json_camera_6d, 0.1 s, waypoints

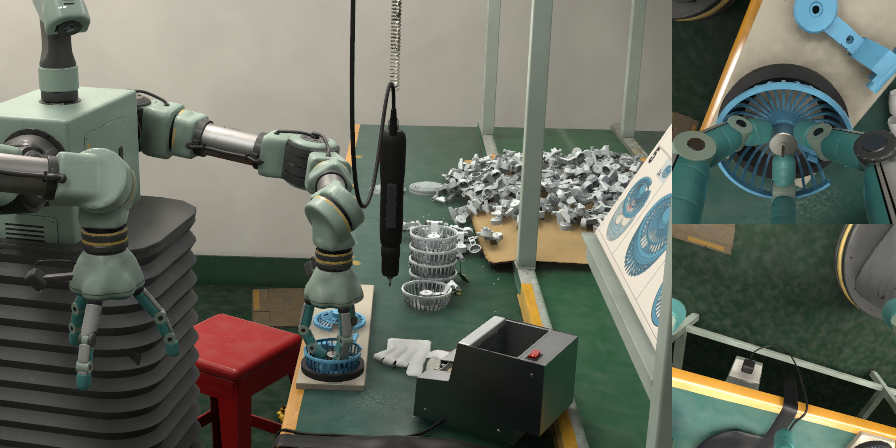R -301 174 1498, -1 95 30, 23 -29 93, 142, tips 0 -82 147, 71 41 147, -71 41 147. L -5 210 1832, -1 95 30, 58 -24 78, 19, tips 0 16 146, 15 -9 146, -16 -9 146. Base. Camera 786, 1 -95 -30
{"right": {"position": [-0.301, 0.174, 1.498], "rotation": [-0.972, -0.081, 0.220, 0.234, -0.289, 0.928], "gripper": 0.142, "thumb": [0.000, -0.082, 0.147], "index": [0.071, 0.041, 0.147], "middle": [-0.071, 0.041, 0.147]}, "left": {"position": [-0.005, 0.210, 1.832], "rotation": [-0.816, -0.179, 0.550, 0.578, -0.237, 0.781], "gripper": 0.019, "thumb": [0.000, 0.016, 0.146], "index": [0.015, -0.009, 0.146], "middle": [-0.016, -0.009, 0.146]}, "base": [0.000, 0.000, 0.000]}

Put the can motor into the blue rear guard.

{"right": {"position": [-0.301, 0.174, 1.498], "rotation": [-0.972, -0.080, 0.220, 0.234, -0.289, 0.928], "gripper": 0.142, "thumb": [0.000, -0.082, 0.147], "index": [0.071, 0.041, 0.147], "middle": [-0.071, 0.041, 0.147]}, "left": {"position": [-0.005, 0.207, 1.830], "rotation": [-0.815, -0.179, 0.551, 0.579, -0.236, 0.780], "gripper": 0.021, "thumb": [0.000, 0.018, 0.146], "index": [0.015, -0.009, 0.146], "middle": [-0.016, -0.009, 0.146]}, "base": [0.000, 0.000, 0.000]}
